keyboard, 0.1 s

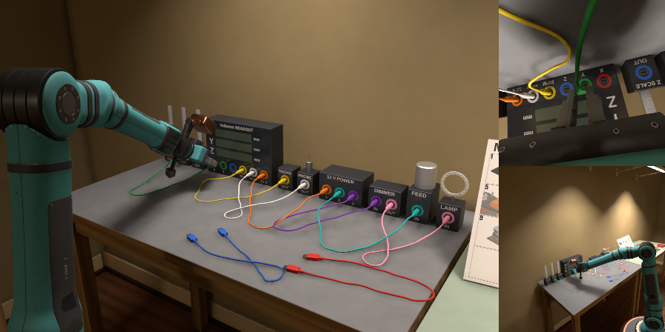R -143 497 1425, 52 57 63, -77 0 63, 16. Camera 561, -1 34 94, 100 3 0

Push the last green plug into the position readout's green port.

> d2 f3 w3 x16
